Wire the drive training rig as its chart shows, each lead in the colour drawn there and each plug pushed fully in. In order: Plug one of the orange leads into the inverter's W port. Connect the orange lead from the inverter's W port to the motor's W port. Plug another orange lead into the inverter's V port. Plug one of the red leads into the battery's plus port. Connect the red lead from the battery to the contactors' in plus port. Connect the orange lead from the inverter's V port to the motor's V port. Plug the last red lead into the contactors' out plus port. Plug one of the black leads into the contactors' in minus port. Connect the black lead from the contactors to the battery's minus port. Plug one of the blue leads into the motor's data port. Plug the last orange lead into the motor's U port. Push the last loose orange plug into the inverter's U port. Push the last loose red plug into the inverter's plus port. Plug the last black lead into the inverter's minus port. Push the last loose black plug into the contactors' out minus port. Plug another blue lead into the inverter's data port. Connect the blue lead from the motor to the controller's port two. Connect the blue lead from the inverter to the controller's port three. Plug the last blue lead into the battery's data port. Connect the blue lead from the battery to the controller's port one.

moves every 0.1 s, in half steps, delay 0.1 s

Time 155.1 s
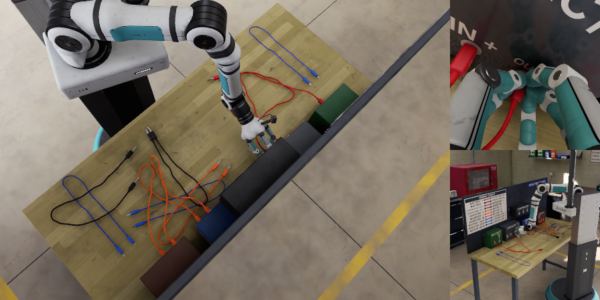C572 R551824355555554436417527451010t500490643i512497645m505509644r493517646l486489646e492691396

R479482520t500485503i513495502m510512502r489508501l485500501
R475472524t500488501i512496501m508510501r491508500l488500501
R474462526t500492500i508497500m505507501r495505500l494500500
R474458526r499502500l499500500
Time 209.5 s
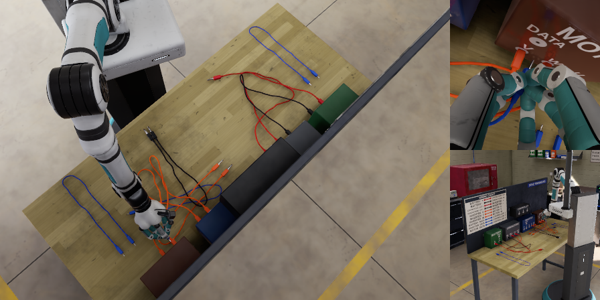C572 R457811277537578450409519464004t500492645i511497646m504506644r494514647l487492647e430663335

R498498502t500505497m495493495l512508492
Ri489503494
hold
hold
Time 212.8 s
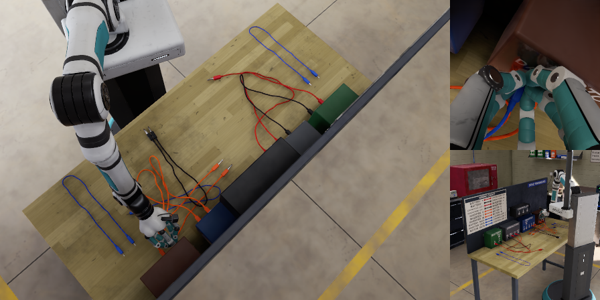C572 R464810270548570446414522453008t500490646i510497646m504508645r493515648l486492648e430669333

R500498500t500490501i512495501m507508501r494500497l494504497
R498498502t500489500i518493501m507508500r491503497l490503497
R497498505t500490500i525491503m507509500r489506498l487502498
Ri527491504m505506500r490507499l488502498
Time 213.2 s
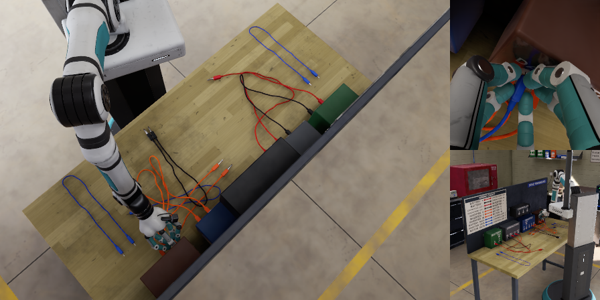C572 R464810270548570446414522453026t500478646i512496642m512517646r488517645l479493645e430669333

R500494500i526491505r493506500l491500499
Ri524491506r499503501l499498501
Ri523492506r503500501l503497502
R503492493i523492507r504499502l504498502
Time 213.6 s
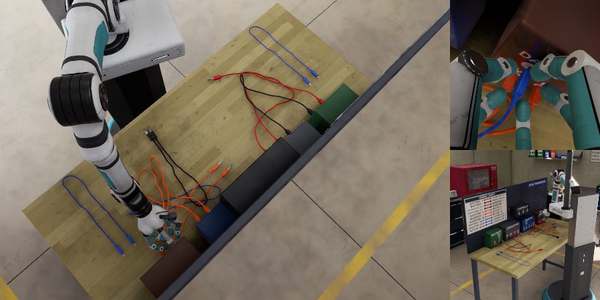C572 R462810272548569446414523453040t500473646i522493642m516522646r480523645l471493645e429669333

R503492495i523492507r503499501
R502494498i522492507
R500494498500498500500i521492506
R496496503500496500500
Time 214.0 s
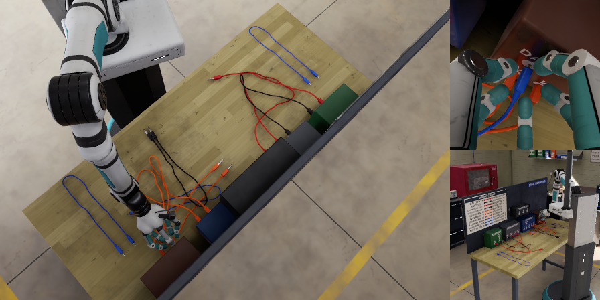C572 R462810272548569446415523453038t500473646i528491647m516522646r484522647l474492646e428668333

R493498507498496500500i517494504
R492502511498496500500i513495503
R490504514498494500500i509497502
R493504509i504498501
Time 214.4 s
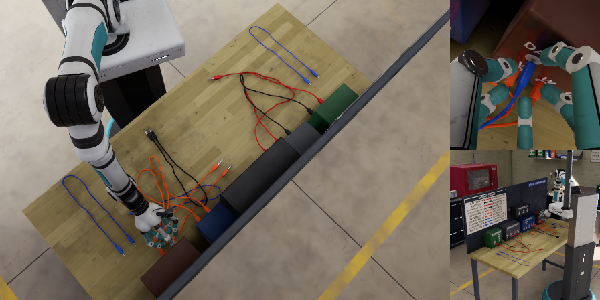C572 R460810274550568447416522450038t500473646i539487650m516522646r484522647l474492646e426668332

R497504505i497501500
Ri487504497
Ri486505496
R498498500t500501500i491503497m499499500r501499500l501500500
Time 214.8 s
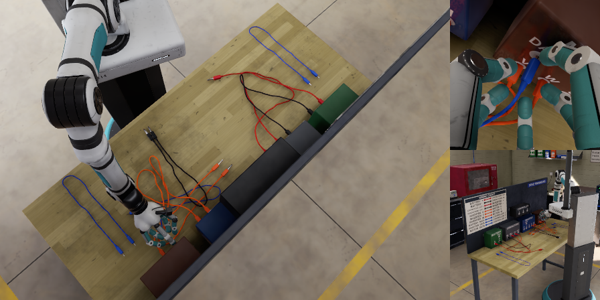C572 R460811275550568447417522449038t500473646i534489649m516522646r484522647l474492646e426669332

Rt500505500i493503498m497496500r503496500l504501500
Rt500508500i492503499m495493500r505493500l508502500
Rt500510500i490503500m494491500r506491500l510503500
Rt500511500i489504500m493491500r507491500l511504500
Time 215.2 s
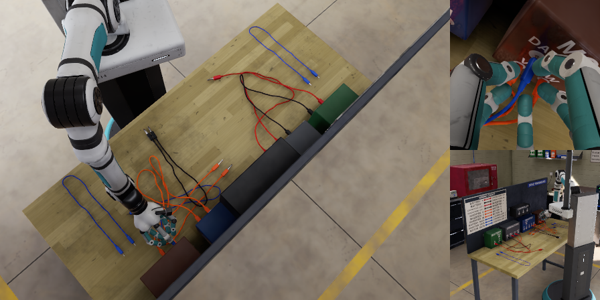C572 R460811275550568447417522449026t500479646i524492646m512517647r487518647l479493647e426669332

Rt500505500i489504500m497495500r503495500
Rt500505500i494502500m497495500r504495500
Ri494502499r500499499l500500499
Rt500504498i495501497m496495497r504494496l507502496
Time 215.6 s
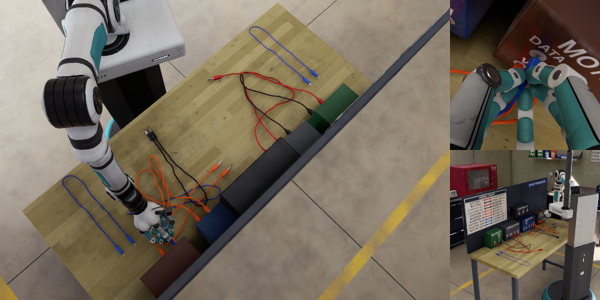C572 R460811275550568447417522449011t500488647i513496647m508510647r492513648l485495648e425669332

Rt500511493i485505490m490486489r511484489l519506489
Rt500513492i482506488m488484487r513482487l522508487
R504498497t500514492i482506488m488483486r513481486l522508486
R509498491t500515490i479506484m486481483r514478482l525510482
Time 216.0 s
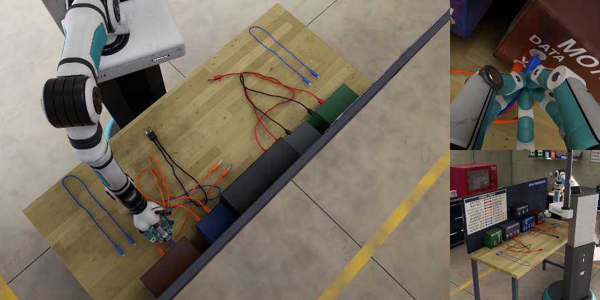C572 R459811275550568447417522449003t500492644i510498645m505507645r494510646l489495646e425669332

R512498488t500515490i477506483m485479481r516477480l527510480
R514500486
R516500483m486479482l526510481
R515500481i478506484m486479482r515477481
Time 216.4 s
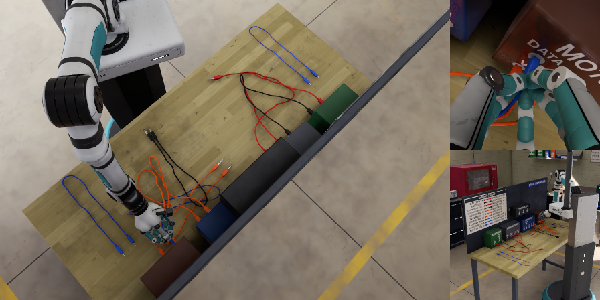C572 R460811274550569447417522449002t500493644i509499644m504508645r494510646l489495646e426670332

R519500479t500514491m487480483
R523500476i479505485r515478482l525510482
R525498476l525509482
R525496476t500512492i480504487
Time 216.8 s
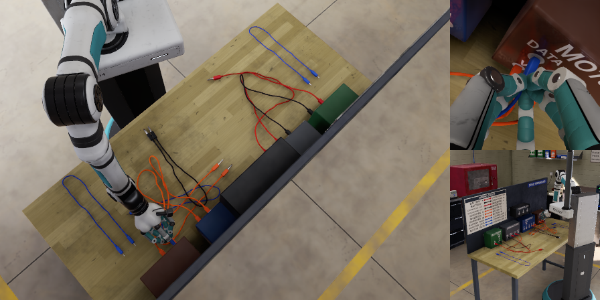C572 R460811274550569448417522450003t500494644i509500644m504508645r494511647l489496646e427670332

R522500474m488480484r514478482l524508483
R520504475i481503487
hold
R523502476498500498500
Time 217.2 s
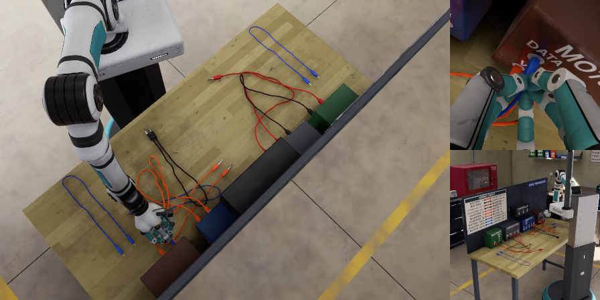C572 R460811274550569448417522450003t500494643i508501644m504509645r493511647l489496646e427670332

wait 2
R512500486t500508494i484502489m491483487r512481485l521507486
R503500495t500496499i497498496m499495494r504493492l507503493
R502500500t500483502i513493501m510509500r494507498l490497499
R500498502t500480503i518492503m513515502r490512500l485496500
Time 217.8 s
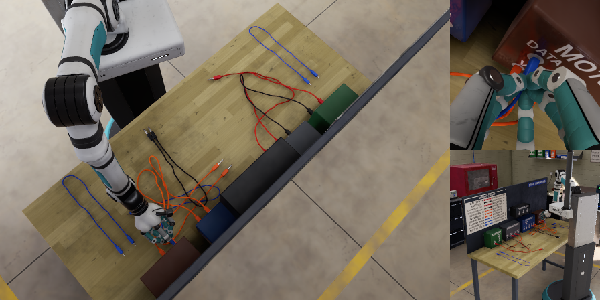C572 R460811274550569447417522449004t500492643i509499644m504508645r493511646l488495646e426670332

R497496507t500484504m512514504r490513502l484496502
R492496511t500492502m507509502r493508502l490497502
R491496509r498503501l496499501
R491494509m501501500
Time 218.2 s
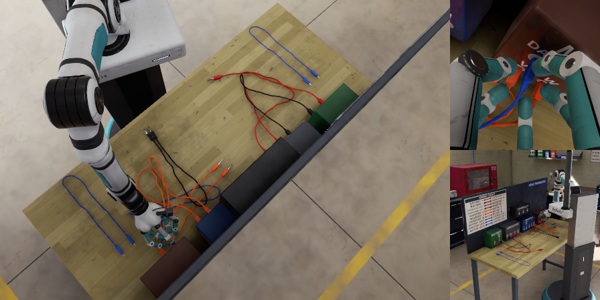C572 R460811275551568447417522449040t500472647i526491646m516522647r483523646l473491646e426669332

R488490514r500499500
R483484519
R477474524
R472462529
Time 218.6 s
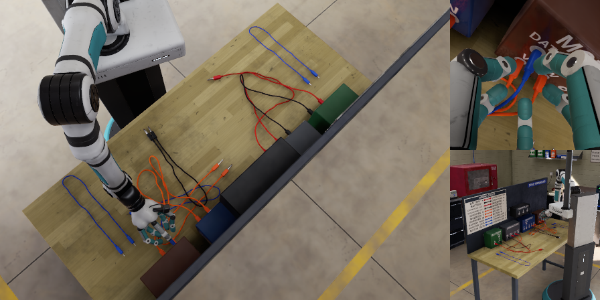C572 R458809277550568447417522449041t500471647i527491647m517523647r483523647l472491647e424667333

R472458529
R477462524
R488476514
hold
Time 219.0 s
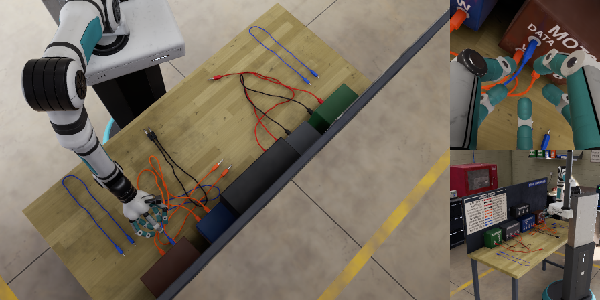C572 R452801283550568447417522449041t500471647i527491647m517523647r483523647l472491647e420658337

hold
hold
R493496509500494500500t500499500i501500500m501501500r500501500l499500500
R491492520500488500500t500498500i502499500m501502500r499502500l498499500
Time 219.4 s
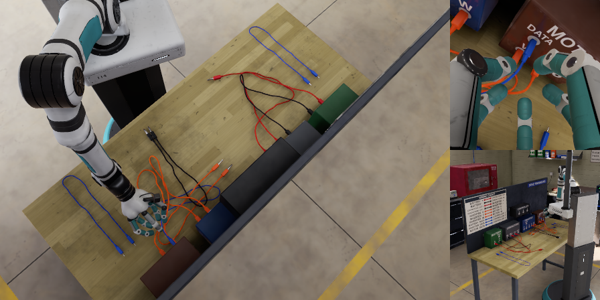C572 R452800283550568447417522449041t500471647i527491647m517523647r483523647l472491647e419657337

R494492527500480500500
R502494536500474500500
R513498544502470500500i501500500
R522502549502468500500
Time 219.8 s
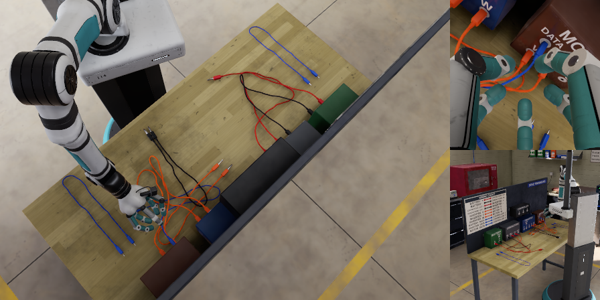C572 R451799289557568455425522438045t500470647i529490647m518525647r482525647l471490647e416656338

R529504552500466500500
R533506556500464500500
R537508555500464502500
R539510553500464502500
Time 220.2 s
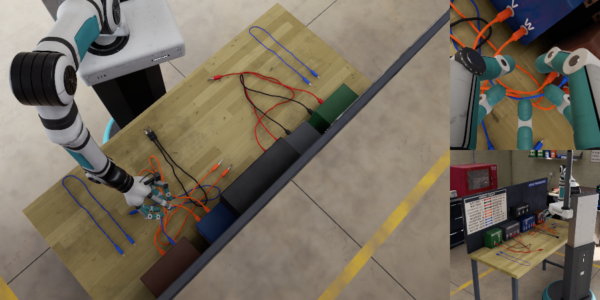C572 R458800301567569471443522421045t500470647i529490647m518525647r482525647l471490647e416657338

R543512552502464500500
R543512552502466500500
R545514552500466500500
R544514550500466500500
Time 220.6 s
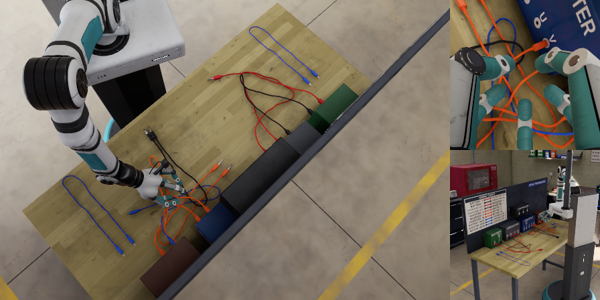C572 R467803313571570490466522409045t500470647i529490647m518525647r482525647l471490647e422659336

R546516549500464500500
R546518549500464502500
R546520549500466502500
R546520547500466500500
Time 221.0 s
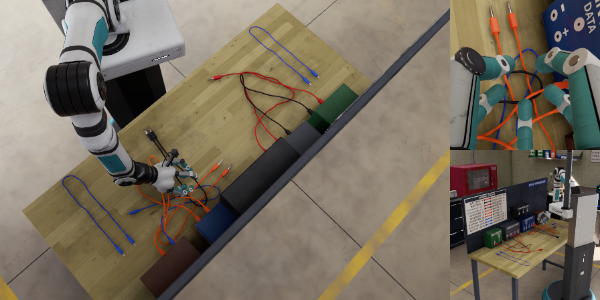C572 R478807324571570510491522403045t500470647i529490647m518525647r482525647l471490647e431662336

R544522546500466500500
R543524544500466500500
R541526542500464500500
R538528538500464500500
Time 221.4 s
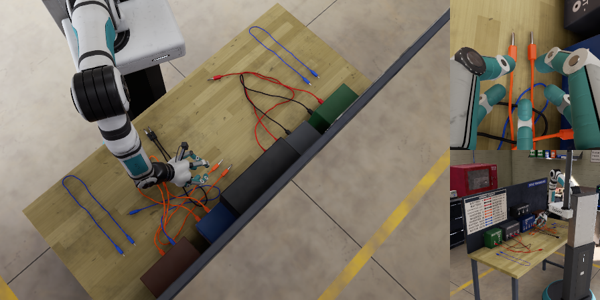C572 R488812335565571528517522404045t500470647i529490647m518525647r482525647l471490647e441668336

R531530531500470500500
R524528523498474500500
R514524514498478500500
R505520507500484500500
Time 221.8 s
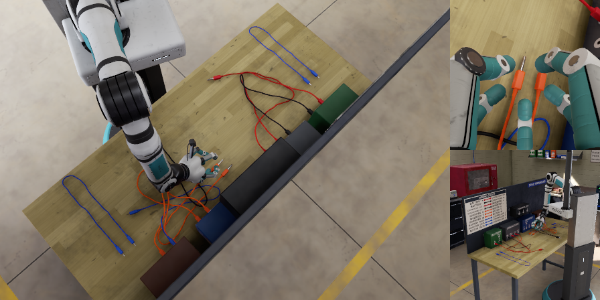C572 R496819342556571542540522411045t500470647i529490647m518525647r482525647l471490647e451675336

R500512502
R498502500
hold
hold
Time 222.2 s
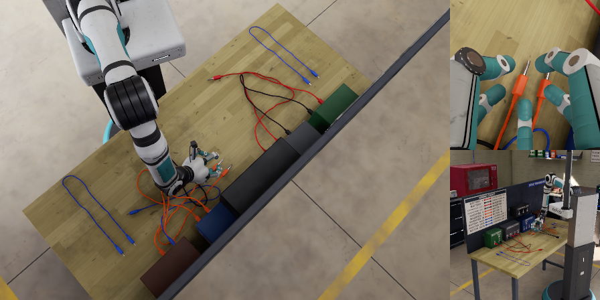C572 R497822343553571546546522414045t500470647i529490647m518525647r482525647l471490647e453679336

R510504500500498500500
R520514499
R522522499500498500500
R516524497500498498500
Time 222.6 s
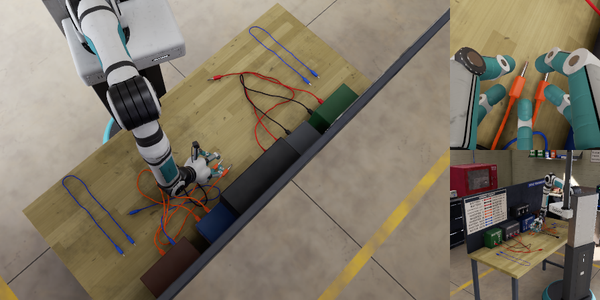C572 R499824343552571547547522414045t500470647i529490647m518525647r482525647l471490647e455680337

R508524499500498498500
R500522500
R496516503
R498512500
